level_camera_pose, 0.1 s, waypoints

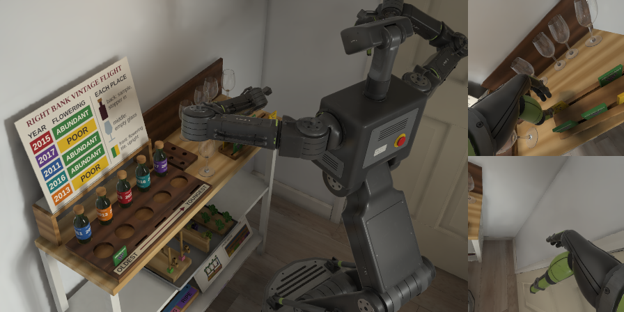R 501 925 1744, 0 100 0, -35 0 94, 96, tips 15 -12 123, 21 106 124, 4 106 125, -13 107 122, -28 104 102. L 25 1161 1522, -6 100 4, 79 7 -61, 22, tips 15 -29 124, 24 -65 125, 6 -65 125, -10 -40 66, -22 -39 59. Base. Camera 1256, 3 65 76, 100 -4 0
R625731686500600500465500594096t500500500i500500500m500500500r500500500l500500500 L506790630494600504579507439022t500500500i500500500m500500500r500500500l500500500 B500500500

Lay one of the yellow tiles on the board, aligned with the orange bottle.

R625731686499600500464499593096 L506793630494600504579507439021l500500499
